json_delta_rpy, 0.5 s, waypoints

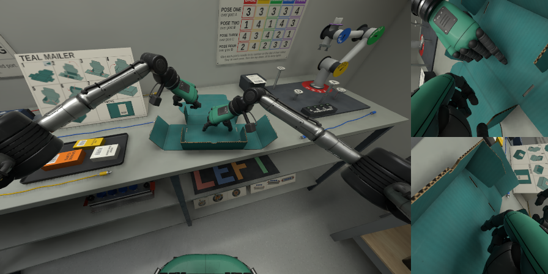R 601 -46 14, 32 2 -95, 0 100 2, 71, tips 14 -14 121, 15 101 125, 6 43 74, -10 40 65, -21 39 59. L 659 82 90, 48 19 -86, -1 98 21, 17, tips 17 -24 106, 17 -70 107, 6 -43 74, -9 -40 66, -21 -39 59. Base. Head 0 36. Camera 158 0 415, 70 0 -71, 0 -100 0

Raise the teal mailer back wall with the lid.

{"right": {"position": {"x": -1.0, "y": -1.0, "z": -20.5}, "rotation": {"roll": -0.9, "pitch": 1.3, "yaw": 0.5}, "grip": 0.59, "thumb": {"thumb_x": 4.3, "thumb_y": 5.1, "thumb_z": 0.9}, "index": {"index_x": 5.9, "index_y": -9.1, "index_z": 2.3}, "middle": {"middle_x": 0.0, "middle_y": -0.3, "middle_z": -0.2}, "ring": {"ring_x": 0.0, "ring_y": 0.0, "ring_z": 0.1}, "little": {"little_x": 0.1, "little_y": 0.2, "little_z": -0.3}}, "left": {"position": {"x": 25.8, "y": 13.3, "z": -46.5}, "rotation": {"roll": -0.2, "pitch": 0.4, "yaw": 0.1}, "grip": 0.09, "thumb": {"thumb_x": 0.7, "thumb_y": -5.7, "thumb_z": 0.1}, "index": {"index_x": 0.7, "index_y": 8.1, "index_z": 0.0}, "middle": {"middle_x": 0.0, "middle_y": -0.7, "middle_z": -0.3}, "ring": {"ring_x": -0.1, "ring_y": 0.0, "ring_z": 0.2}, "little": {"little_x": -0.6, "little_y": 0.1, "little_z": -0.3}}, "base": {"forward": 0.0, "left": -0.1, "turn_left": 0.0}}
